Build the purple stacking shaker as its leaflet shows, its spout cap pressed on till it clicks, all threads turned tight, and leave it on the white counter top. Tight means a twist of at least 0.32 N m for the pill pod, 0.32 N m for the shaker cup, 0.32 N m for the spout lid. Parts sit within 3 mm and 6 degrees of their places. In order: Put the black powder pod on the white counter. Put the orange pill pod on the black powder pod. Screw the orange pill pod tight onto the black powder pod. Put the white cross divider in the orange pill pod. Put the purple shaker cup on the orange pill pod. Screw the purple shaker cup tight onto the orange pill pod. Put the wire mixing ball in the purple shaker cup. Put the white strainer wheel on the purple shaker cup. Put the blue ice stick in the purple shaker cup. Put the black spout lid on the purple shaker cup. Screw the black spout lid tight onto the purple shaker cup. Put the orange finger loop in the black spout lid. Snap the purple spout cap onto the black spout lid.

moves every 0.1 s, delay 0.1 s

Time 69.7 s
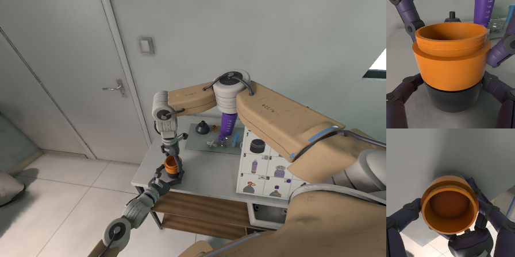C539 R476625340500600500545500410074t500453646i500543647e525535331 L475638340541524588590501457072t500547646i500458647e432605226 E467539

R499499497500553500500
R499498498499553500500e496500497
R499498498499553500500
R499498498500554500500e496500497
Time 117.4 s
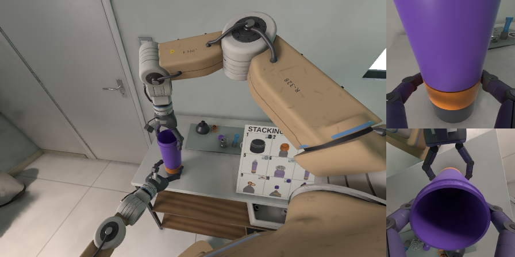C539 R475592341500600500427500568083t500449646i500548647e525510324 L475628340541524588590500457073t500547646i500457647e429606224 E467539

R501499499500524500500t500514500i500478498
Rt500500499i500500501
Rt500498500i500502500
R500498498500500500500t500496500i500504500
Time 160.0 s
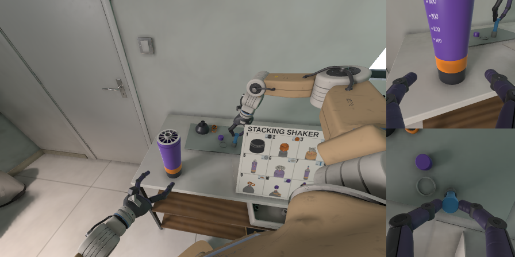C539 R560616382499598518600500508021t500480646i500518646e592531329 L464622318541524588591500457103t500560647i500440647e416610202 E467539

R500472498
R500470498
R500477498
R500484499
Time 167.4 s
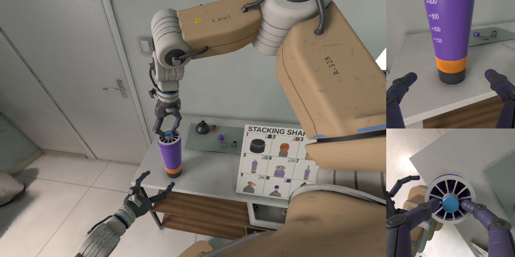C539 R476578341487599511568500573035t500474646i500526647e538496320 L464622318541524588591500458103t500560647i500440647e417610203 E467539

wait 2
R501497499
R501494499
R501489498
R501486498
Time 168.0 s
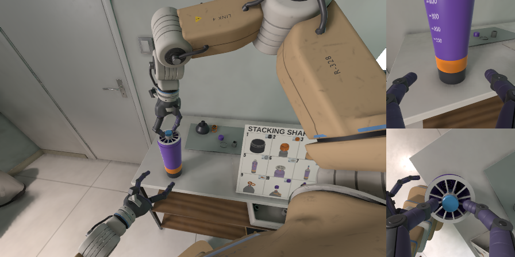C539 R476576341487599511568501573036t500474646i500527647e538495320 L464622318541524588591500458103t500560647i500440647e417610203 E467539

R501487499
R500490499
R500494499
hold
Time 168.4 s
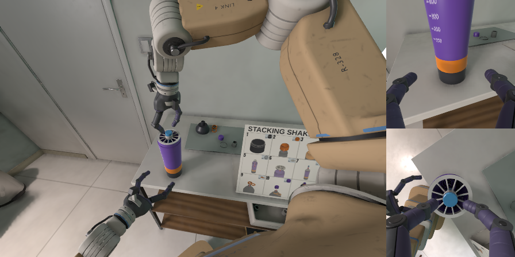C539 R476572341487599511568500573036t500474646i500527647e538494318 L464622318541524588591500458103t500560647i500440647e417610203 E467539

hold
B500500501
B501500508
B504501520
B506501534
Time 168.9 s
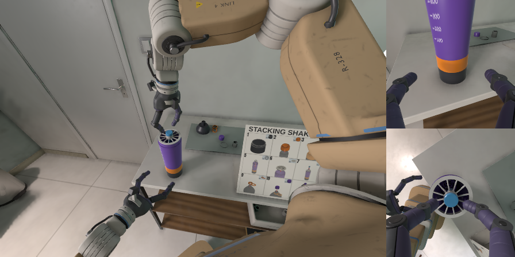C539 R476572341487599511568501573036t500474646i500527647e536494319 L464622318541524588591500458103t500560647i500440647e417610202 E467539

B508502547
B510502558
B511503566
B512503571
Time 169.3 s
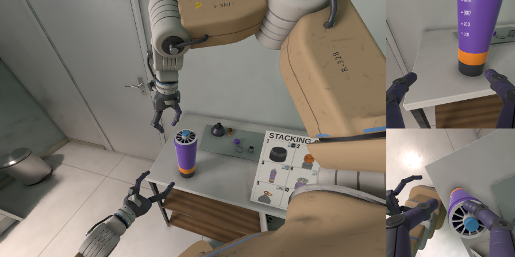C539 R476572341487599511568501573036t500474646i500527647e535494319 L464622318541524588591500457103t500560647i500440647e417610201 E467539

B513503572
B513503570
B511503566
B509502556
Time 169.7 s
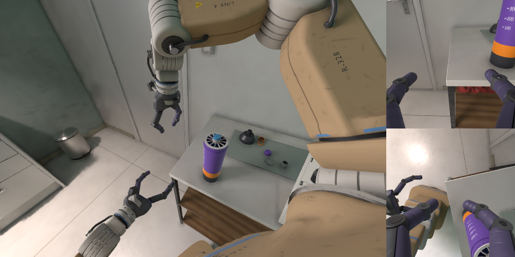C539 R476572341487599511568500573036t500474646i500527647e536494319 L464622318541524588590500457103t500560647i500440647e417610201 E467539

B508502546
B506502533
B504501519
hold
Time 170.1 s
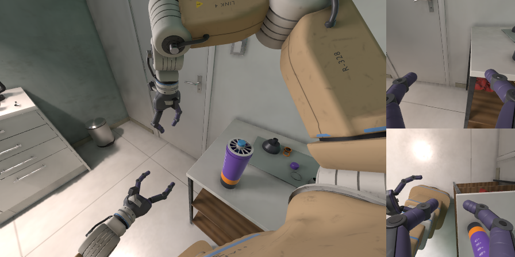C539 R476572341487599511568500573036t500474646i500527647e538494318 L465622318541524588590500457103t500560647i500440647e417610202 E467539

hold
hold
hold
hold
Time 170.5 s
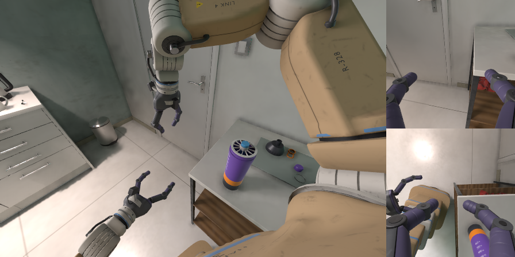C539 R476572341487599511568500573036t500474646i500527647e538494318 L464622318541524588591500457103t500560647i500440647e417610203 E467539

R505502501500503500500t500495500i500505500
R512505503499506501500t500483500i500516500
R521509507498510501500t500472500i500528500
R529514511498514501500t500470500i500531500
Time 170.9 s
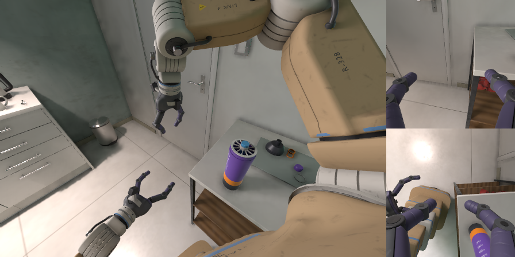C539 R480574342487599511572502569056t500463646i500536647e543495321 L464622318541524588591500457103t500560647i500440647e417610203 E467539

R534517513498517501500
R538518515497518501500t500489499
R541519516497518501500
R543519517497519501500t500498500
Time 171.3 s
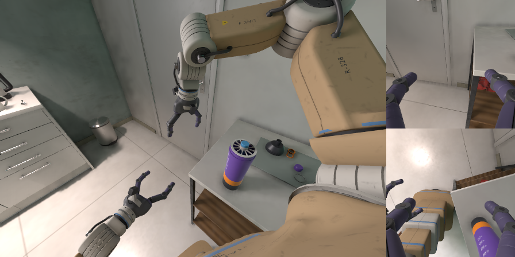C539 R495582349488599510587506548108t500437646i500562647e556501327 L464622318541524588591500457103t500560647i500440647e417610203 E467539

R543518518497519501500t500500501
R543518518497518501500
R541516517498516500500t500501500
R540515516498516500500e524512501
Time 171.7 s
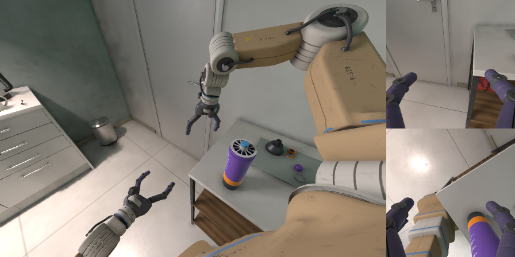C539 R514590357489599508597509522109t500436647i500562647e571509329 L464622318541524588590500457103t500560647i500440647e417610203 E467539

R539514515498516500500
R540513515498515500500e523518501
R540513514498515499500e522520501
R541513514498516499500e520517499
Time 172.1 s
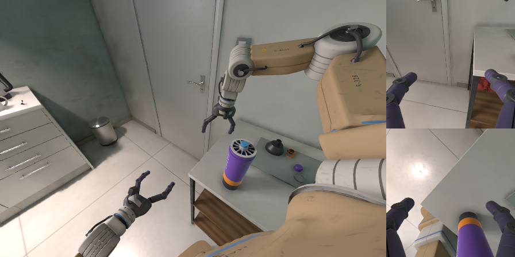C539 R531597365490599507599510498109t500437646i500562647e582516329 L464622318541524588591500457103t500560647i500440647e417610203 E467539

R541512514498515500500e518513497
R541511513499515499500
R541510512499515499500
R541510511498515499500
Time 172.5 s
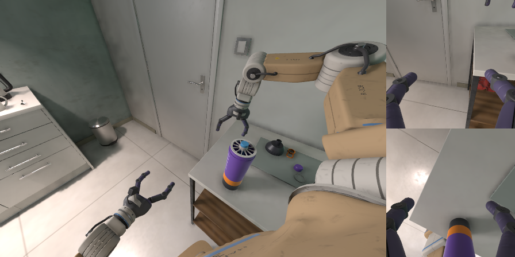C539 R550603371492599506596509474109t500437646i500562647e591522327 L464622318541524588591500457103t500560647i500440647e416610203 E467539

R541509510498515499500
R543509509499516499500
R545508508499517499500
R547508507498517498500
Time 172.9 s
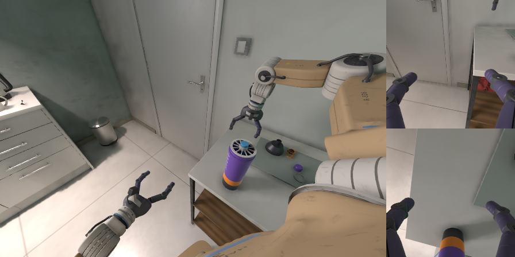C539 R569608376493600504587508452109t500437646i500562647e596526325 L464622318541524588591500457103t500560647i500440647e416610203 E467539

R548507505498517498500
R548505503499518498500
R548504501499518498500
R549502498499518498500
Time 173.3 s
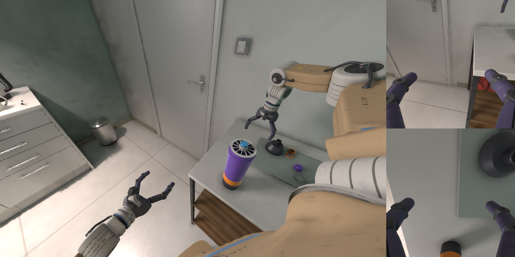C539 R590612378496600502571505430109t500437646i500562647e598530324 L464622318541524588591500457103t500560647i500440647e416610202 E467539

R548501495499518497500
R544501493499518497500
R536501492499515497500
R526503493499510498500
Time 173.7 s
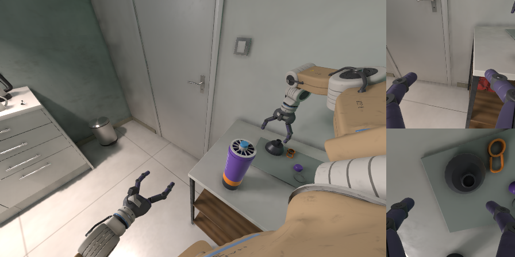C539 R611614376499600501550501413109t500437646i500562647e598532325 L464622318541524588591500457103t500560647i500440647e416610202 E467539

R516504495499506498500
R507503497500503499500
R501501497
hold
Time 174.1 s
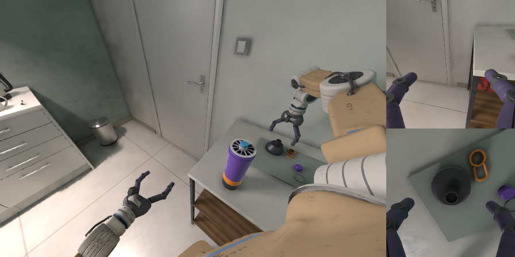C539 R617616375500600500542500409109t500437646i500562647e597534326 L464622318541524588591500458103t500560647i500440647e416610202 E467539

hold
hold
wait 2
R497498497
hold
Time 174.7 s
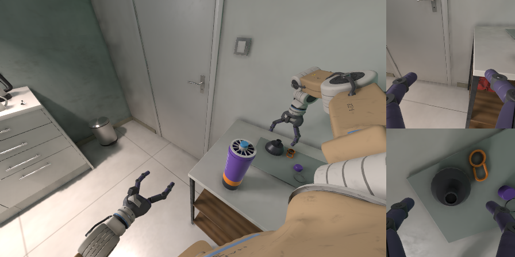C539 R617616375500600500543500410109t500437646i500562647e597534325 L464622318541524588591500458103t500560647i500440647e416610202 E467539

R498497497
hold
hold
R499502497e497506502
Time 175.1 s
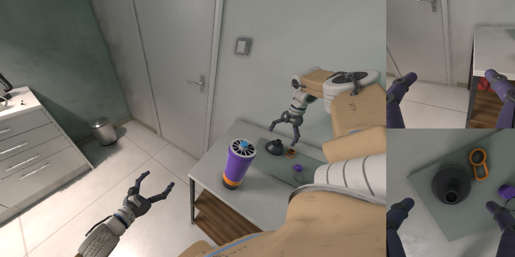C539 R616616375500600500543500410109t500437646i500562647e598534325 L464622318541524588591500458103t500560647i500440647e416610203 E467539

R499508497e497510502
R500516498e498511503
R500522498e497514502
R499526498e496518503
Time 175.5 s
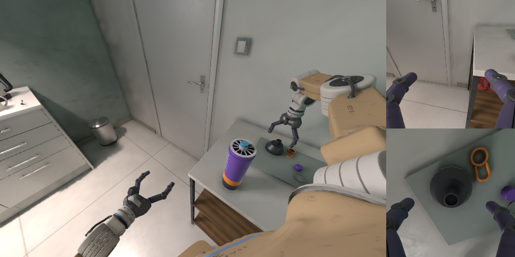C539 R616621375500600500543499410109t500437646i500562647e597538326 L464622318541524588591500458103t500560647i500440647e416610203 E467539

R500529497
R499525497
R499518498
R499511498
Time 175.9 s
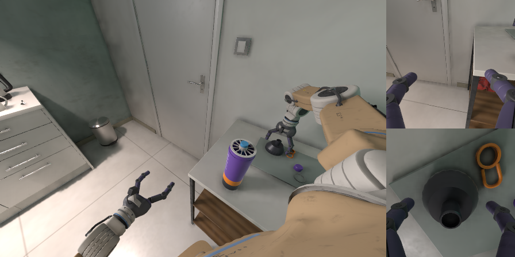C539 R616634375500600499542499409109t500437646i500562647e596545327 L464622318541524588591500458103t500560647i500440647e416610202 E467539

R499504498e495509503
R500500498e496506502
R500499498
hold
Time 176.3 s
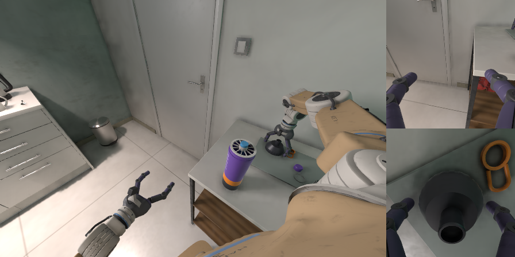C539 R616636375500600500543500410109t500437646i500562647e595547327 L464622318541524588591500458103t500560647i500440647e416610202 E467539

Rt500506500i500495500
Rt500512500i500489500
Ri500489500
Rt500507500i500489500
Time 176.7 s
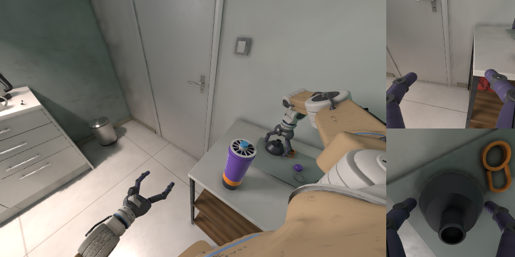C539 R616636375500600500543500410094t500445646i500556647e595547327 L464622318541524588591500458103t500560647i500440647e416610202 E467539

Rt500498501i500494501
Rt500509501i500479500
Rt500521500i500464497
Rt500526499i500462495
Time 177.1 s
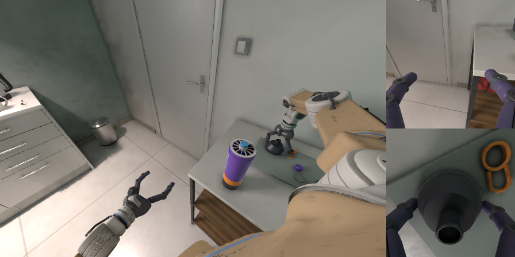C539 R616636375500600500543500410089t500445647i500551647e595547327 L464622318541524588591500458103t500560647i500440647e416610203 E467539

Rt500529498i500459493
R499496497t500530497i500459492
R499494497
R499488497
R499482498
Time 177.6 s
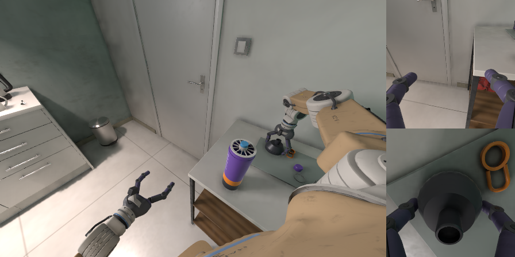C539 R616635375500600500543500409088t500446646i500551647e596545327 L464622318541524588591500457103t500560647i500440647e416610202 E467539

R499477498
R499475497
R499480497
R499486497
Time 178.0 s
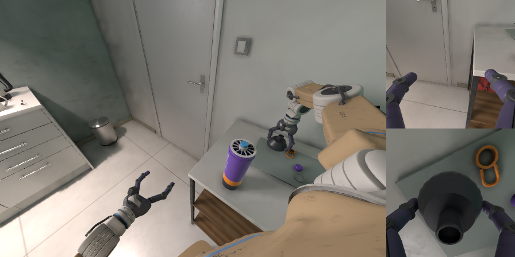C539 R616626375500600500543500409088t500446646i500551647e597541326 L464622318541524588591500458103t500560647i500440647e416610202 E467539

R499492497
hold
hold
R493497499500498500500 L499494498500501500500
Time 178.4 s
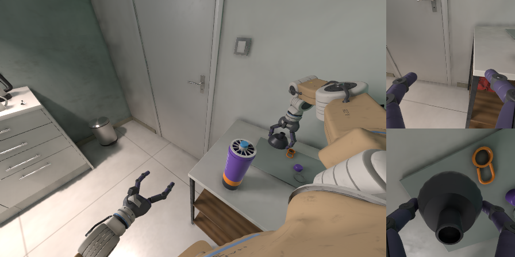C539 R616624375500600500543500410088t500446646i500551647e597540326 L464622318541524588591500458103t500560647i500440647e416610202 E467539

R484495500500495500500 L499487497500503500500
R472492502500492500500 L498479496500505500500
R463489503500488500500 L497472495500507500500
R455487503500485500500 L496468495500508500500
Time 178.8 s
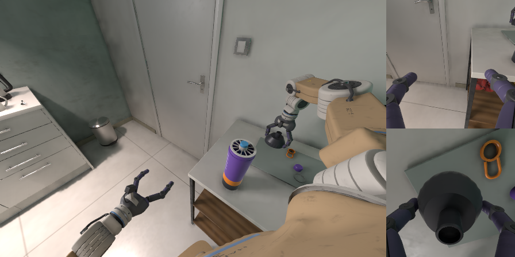C539 R608622377500600500551500414088t500446646i500551647e597538326 L463616317546524585588500453103t500560647i500440647e410608205 E467539

R452486501500484500500 L497469495500508500500
R450484499500483501500 L498477496500506500500
R449483498500482501500 L499485497500504500500
R450482495500481500500e485485507 L500492497
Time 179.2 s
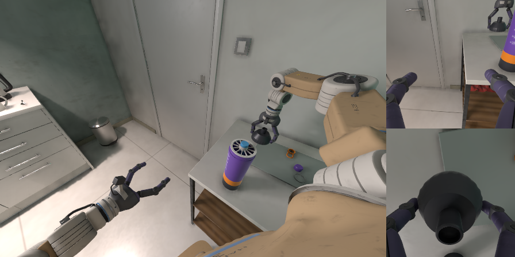C539 R586616378501600500571500430088t500446646i500551647e595534327 L463605315554525581583500444103t500560647i500440647e404604209 E467539

R450481492500481501500e484480506 L499496498
R451480490500482501500e483482506
R451479488500481501500e480480506
R453479486499481501500
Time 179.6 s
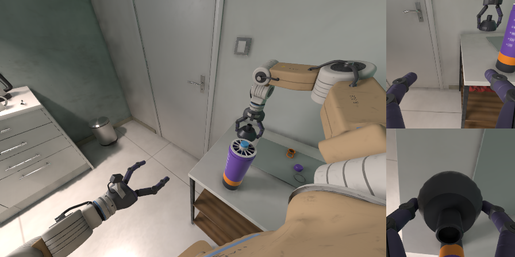C539 R565608375501600501588500453088t500446646i500551647e588525329 L463603315555525580583501444103t500560647i500440647e404603209 E467539

R455479485499481500500
R455479484500481500500e476479503
R456478482500481501500
R457477480499481501500e474478500
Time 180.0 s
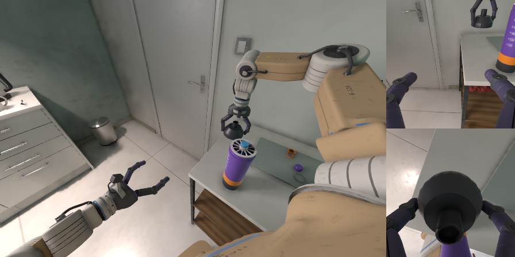C539 R545600369501600501598500481088t500446646i500551647e579517331 L463604315555525580583500444103t500560647i500440647e404603209 E467539

R459478479499481500500e473479499
R460478478500481500500e474482498
R460477477500481501500e473480496
R460476475499480501500e471477493
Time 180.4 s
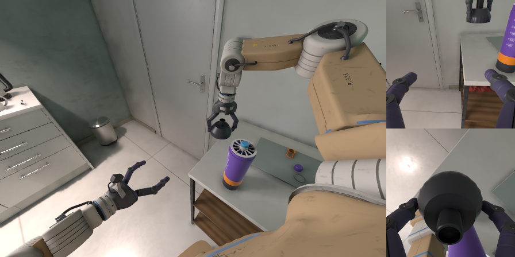C539 R527591361501600501599499510088t500446646i500551647e568507329 L463603315555525580583500444103t500560647i500440647e404603209 E467539

R460475474499478500500
R460476473499477500500
R460476473500478501500
R462476473500478501500
